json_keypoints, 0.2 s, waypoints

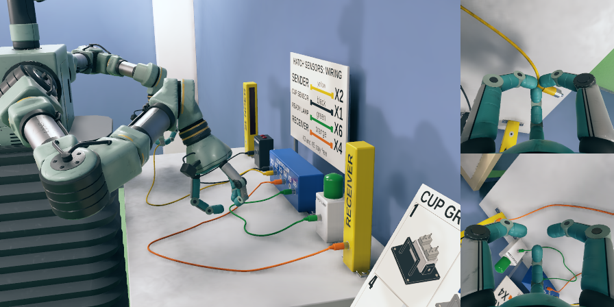R 435 -411 142, 39 -20 -90, -40 84 -36, 34, tips 0 -25 133, 21 12 132, -21 12 133. L 361 399 69, 7 3 -100, -80 60 -4, 5, tips 0 12 133, 7 -4 132, -9 -7 133. Base. Camera 242 -1378 530, 19 94 -27, 98 -20 -3
{"right": {"points": [389.0, -387.5, 250.1, 446.1, -433.9, 151.5, 424.6, -388.5, 132.3], "thumb": [0.0, -25.2, 132.5], "index": [21.4, 12.3, 132.4], "middle": [-21.5, 12.2, 132.5]}, "left": {"points": [353.0, 396.1, 188.4, 350.9, 406.5, 68.2, 370.8, 391.7, 69.2], "thumb": [0.0, 11.5, 133.2], "index": [7.3, -4.5, 132.2], "middle": [-8.7, -6.9, 132.7]}, "base": [0.0, 0.0, 0.000]}

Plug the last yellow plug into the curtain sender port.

{"right": {"points": [389.0, -387.9, 250.0, 446.0, -434.0, 151.3, 424.6, -388.7, 132.3], "thumb": [0.0, -25.1, 132.6], "index": [21.5, 12.4, 132.3], "middle": [-21.5, 12.4, 132.4]}, "left": {"points": [377.6, 389.5, 195.5, 398.5, 414.0, 79.4, 411.7, 395.9, 80.1], "thumb": [0.0, 9.2, 131.3], "index": [7.2, -4.7, 132.0], "middle": [-8.0, -4.7, 131.8]}}
